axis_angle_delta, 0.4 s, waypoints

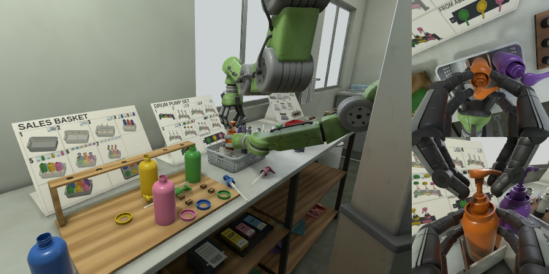R 573 139 936, 97 9 -24, 9 -100 0, 47, tips 19 -31 146, 18 31 145, -18 35 146, -18 -35 146. L 579 140 1007, 0 0 -100, 21 -98 0, 27, tips 18 23 147, 18 -20 146, -18 -20 147, -18 20 147. Base. Camera -374 493 1276, 92 -22 -31, -23 -97 0

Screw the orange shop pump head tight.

right position: 0.0 0.0 0.0; rotation: 0.91 -0.22 0.36 0.1; gripper: 3.2; thumb: -0.1 2.0 -0.6; index: 0.0 -3.2 -1.1; middle: 0.0 -3.8 -1.4; ring: 0.0 3.9 -1.5
left position: 0.0 0.0 3.8; rotation: -0.20 0.17 0.97 0.6; gripper: 2.7; thumb: 0.0 -0.2 0.0; index: 0.0 -0.1 0.0; middle: 0.0 -0.1 0.0; ring: 0.0 0.1 0.0
base: 0.0 0.0 0.0
